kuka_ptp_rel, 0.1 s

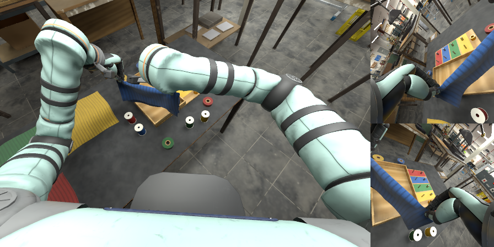R joints 80 16 -58 108 102 -153 165, 438 67 222, -2 10 -100, 98 -21 -4, 0, tips 14 34 103, 18 45 105, 7 44 105. L joints 38 38 -3 123 90 -138 72, 489 260 223, -2 10 -99, -98 20 4, 0, tips 14 -33 104, 18 -42 105, 4 -36 103. Torso joints 221. Base. Camera 141 5 583, 44 3 -90, 5 -100 -1

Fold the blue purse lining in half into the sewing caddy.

; hold
